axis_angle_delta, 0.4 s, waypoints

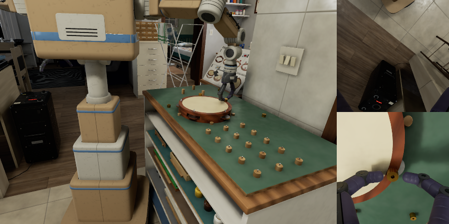R -55 -655 940, 0 0 -100, 65 -76 0, 28, tips 0 -22 130, 0 22 131. L 265 319 1005, 0 0 -100, -87 49 0, 126, tips 0 101 126, 0 -101 129. Base. Camera -1025 -331 1290, 92 -3 -40, -2 -100 3

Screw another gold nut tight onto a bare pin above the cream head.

right position: 1.5 -0.5 3.0; rotation: -0.08 -0.02 1.00 11.3; gripper: 2.8; thumb: 0.0 0.0 0.0; index: 0.0 0.0 0.0
left position: 0.1 0.1 0.0; rotation: -1.00 0.05 0.01 0.1; thumb: 0.0 0.0 0.0; index: 0.0 0.0 -0.1
base: 0.0 0.0 0.1
